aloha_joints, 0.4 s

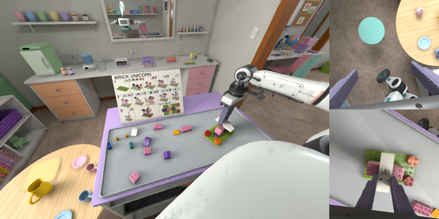R joints 99 106 -101 106 -93 89 2, 286 -562 97, 0 0 -100, 3 100 0, 31. L joints -52 69 74 121 -91 114 -111, 255 500 180, 0 0 -100, 84 -55 0, 128. Torso joints 333. Base. Head -37 40. Camera 138 -51 532, 61 -46 -65, -60 -80 0
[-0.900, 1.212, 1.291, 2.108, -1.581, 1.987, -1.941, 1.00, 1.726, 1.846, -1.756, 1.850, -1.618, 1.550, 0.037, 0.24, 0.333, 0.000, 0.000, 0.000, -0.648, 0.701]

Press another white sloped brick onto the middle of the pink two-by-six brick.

[-0.900, 1.213, 1.291, 2.109, -1.580, 1.987, -1.939, 1.00, 1.710, 1.846, -1.777, 1.844, -1.623, 1.512, 0.032, 0.00, 0.333, 0.000, 0.000, 0.000, -0.646, 0.702]
